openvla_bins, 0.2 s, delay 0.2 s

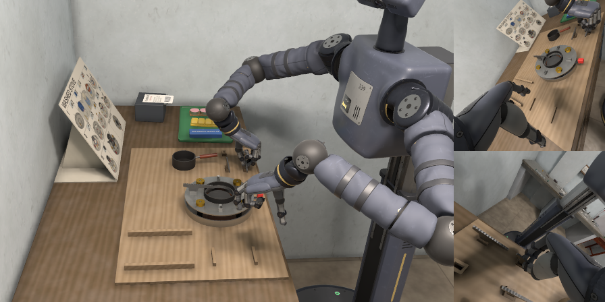R 64 37 1657, -5 87 48, 99 0 11, 0, tips 15 39 124, 23 54 126, 6 53 125, -10 40 64, -21 39 58. L 84 146 1213, -5 87 48, 85 29 -44, 96, tips 15 9 124, 23 -102 126, 6 -104 125, -10 -40 66, -22 -39 59. Base. Camera 1732, 5 -87 -48

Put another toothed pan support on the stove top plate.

128 125 102 124 165 148 0 128 128 128 127 127 128 128 127 128 128 128 127 128 128 127 128 128 128 128 128 128 254 128 128 128 128 128 128 128 128 128 128 128 128 128 128 128 128 128 128
